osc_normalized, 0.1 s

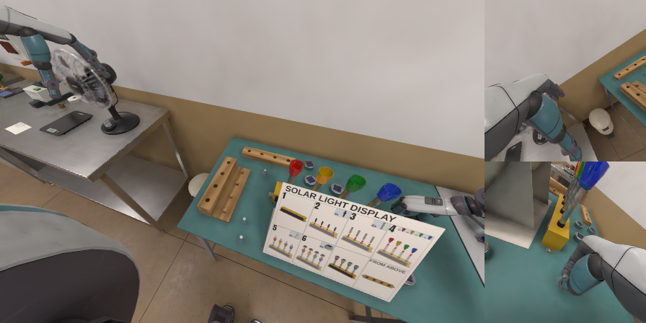R 628 -478 42, 0 1 -100, 24 97 0, 0, tips 21 44 153, 24 71 156, 9 54 83. L 441 628 498, 0 0 -100, -100 -1 0, 119, tips 21 14 152, 30 -130 154, 6 -130 154. Base. Camera 158 28 692, 62 23 -75, 35 -94 0

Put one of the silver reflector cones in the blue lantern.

[0.000, 0.000, 0.000, 0.000, 0.000, 0.000, 1.00, 0.000, 0.000, 0.000, 0.000, 0.000, 0.000, 0.000, 0.000, -0.010, 0.000, 0.000, 0.000, 0.000, 0.000, 0.000, -1.00, 0.000, 0.000, 0.000, 0.000, 0.000, 0.000, 0.000, 0.000, 0.000, 0.000, 0.000, 0.000]
